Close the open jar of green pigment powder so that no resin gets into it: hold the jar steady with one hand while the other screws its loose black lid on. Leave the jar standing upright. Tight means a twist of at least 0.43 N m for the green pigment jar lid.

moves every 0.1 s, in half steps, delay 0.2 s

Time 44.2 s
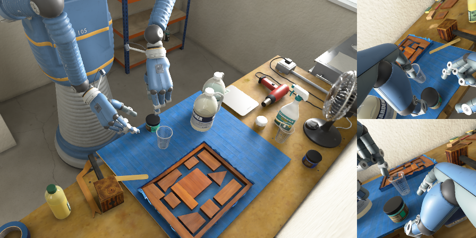C547 R475755476580559512520493402063t526514698i527636700m511570620r482565606e397619496 L499725480499600500468500595053t527479698i526371700m511430619r481435606e511610610

hold
hold
hold
hold
R497498500 L497496500
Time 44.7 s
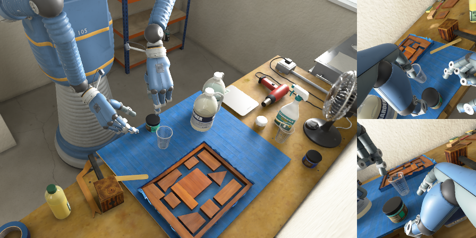C547 R475755476580559512520493402063t526514698i527636700m511570620r482565606e396618496 L499724480499600501468499595053t527479698i526371700m511430619r481435606e511610610

hold
hold
L496498502
hold
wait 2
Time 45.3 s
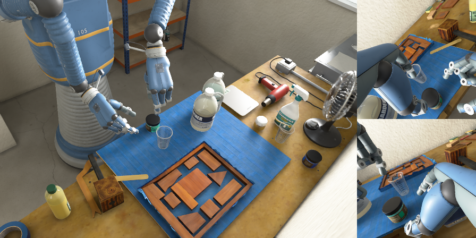C547 R474755476580559512520493402063t526514698i527636700m511570620r482565606e396619495 L499724480499600501468499595053t527479698i526371700m511430619r481435606e511610610

hold
hold
hold
hold
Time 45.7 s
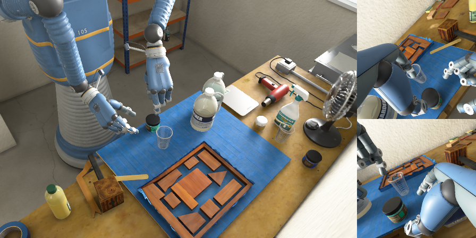C547 R474755476580559512520493402063t526514698i527636700m511570620r482565606e396619495 L499724480499600501468499595053t527479698i526371700m511430619r481435606e511610610

hold
hold
hold
hold
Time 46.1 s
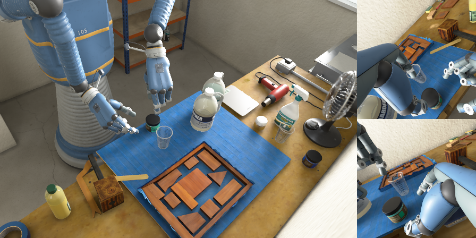C547 R474755476580559512520493402063t526514698i527636700m511570620r482565606e396619495 L499724480499600501468499595053t527479698i526371700m511430619r481435606e511610610

done
